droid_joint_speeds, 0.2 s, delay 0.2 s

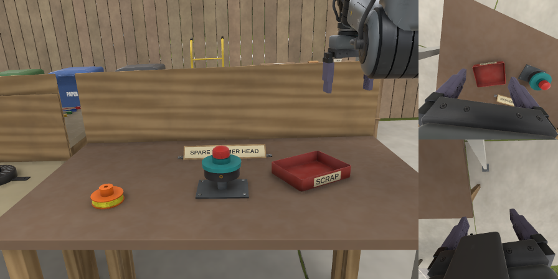R joints -20 3 -6 115 11 -95 -4, 315 -232 219, 0 0 -100, 0 -100 0, 94. L joints 7 -2 -18 100 0 -108 18, 448 116 300, 0 0 -100, 0 100 0, 94. Torso joints 757. Base. Camera -340 534 467, 94 -8 -33, -10 -99 -5

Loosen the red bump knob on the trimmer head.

[0.00, 0.00, -0.01, 0.00, 0.00, 0.00, 0.00, 0.00, 0.00, 0.00, 0.00, 0.01, 0.00, 0.00, 0.00, 0.00, 0.000, 0.093, 0.184, -0.42]
